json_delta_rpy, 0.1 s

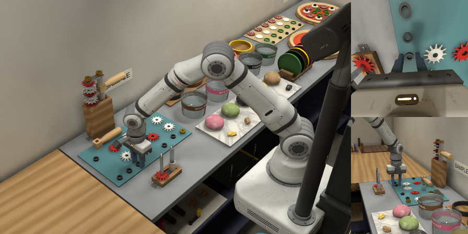R 518 321 20, -1 0 -100, 100 1 -1, 30. Base. Camera -379 1094 1190, 53 -58 -63, -74 -68 0

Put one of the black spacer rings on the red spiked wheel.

{"arm": {"position": {"x": 0.1, "y": -0.2, "z": 0.5}, "grip": 0.17}}
